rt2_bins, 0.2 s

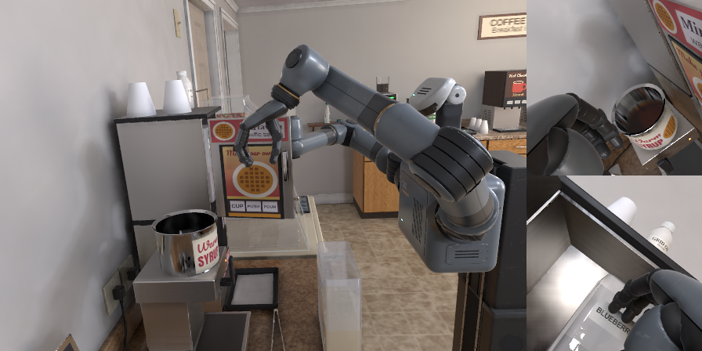R 660 -178 491, 77 4 -64, 64 2 77, 69, tips 16 3 124, 27 89 125, 6 89 125, -16 90 121. L 520 152 521, 0 0 -100, -100 0 0, 36, tips 17 -20 124, 26 -73 125, 6 -73 125, -15 -74 121. Camera 459 979 712, 7 -96 -27, -100 -5 -6

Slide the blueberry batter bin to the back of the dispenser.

0 129 128 128 128 128 128 62 128 128 128 128 128 128 128 129 128 128 128 128 128 128 128 128 128 128 158 128 128 128 128 128 128 128 128 128 128 128 128
